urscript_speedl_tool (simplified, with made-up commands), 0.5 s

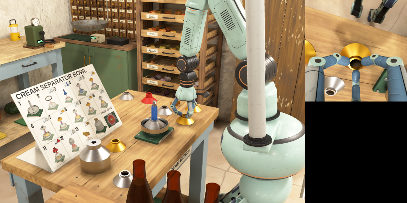R 146 630 1317, 0 100 0, -70 0 -71, 28, tips 0 -23 132, 19 10 132, -19 10 131. Base. Camera 1480, 0 39 92, 100 0 0

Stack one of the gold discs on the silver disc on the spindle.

speedl(in_tool([-0.011, 0.093, -0.161, 0.00, 0.00, 0.00]), a=5)
rq_move(233)
set_thumb([0.000, 0.010, -0.003])
set_index([-0.011, -0.007, -0.006])
set_middle([0.009, -0.005, -0.003])
set_base([0.000, 0.000, 0.000])
